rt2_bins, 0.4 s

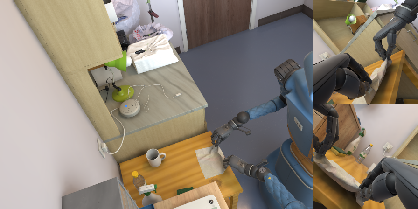R 521 -251 555, 54 8 -84, 83 12 55, 0, tips 15 41 124, 24 51 125, 6 53 125, -13 48 121. L 517 -105 563, 33 -43 -84, -51 67 -54, 0, tips 16 -48 121, 24 -55 125, 6 -51 123, -13 -49 121. Camera 857 520 1914, -5 -67 -74, -94 28 -19

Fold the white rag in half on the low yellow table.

0 153 127 137 127 138 118 255 128 128 128 128 128 128 128 128 128 128 128 128 162 127 140 137 133 99 255 128 128 128 128 128 128 128 128 128 128 128 128
